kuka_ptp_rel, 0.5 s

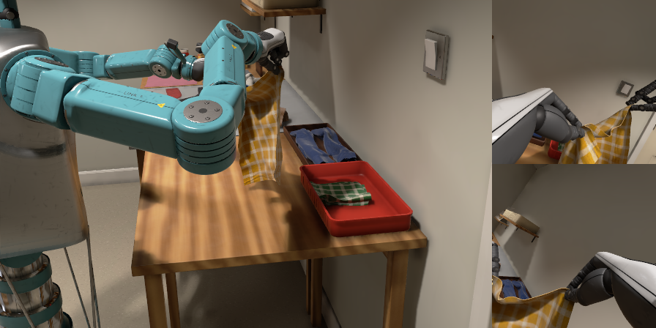R joints 77 60 -55 122 38 -51 64, 580 -189 353, 54 35 -76, 79 8 60, 0, tips 14 41 125, 16 52 126, 6 45 63. L joints 75 35 -71 103 40 -25 102, 574 -28 286, 5 -92 -39, -99 1 -16, 0, tips 14 -38 125, 17 -51 125, 7 -45 63. Torso joints 293. Base. Camera -123 -1186 603, 49 79 -37, 84 -53 -3

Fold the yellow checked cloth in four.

R: PTP_REL {A1 10.52, A2 -3.48, A3 -3.13, A4 -5.87, A5 15.90, A6 -4.78, A7 -19.95}
R: GRIP(0.1)
L: PTP_REL {A1 -11.09, A2 -5.69, A3 7.06, A4 -2.53, A5 -8.50, A6 0.69, A7 6.25}
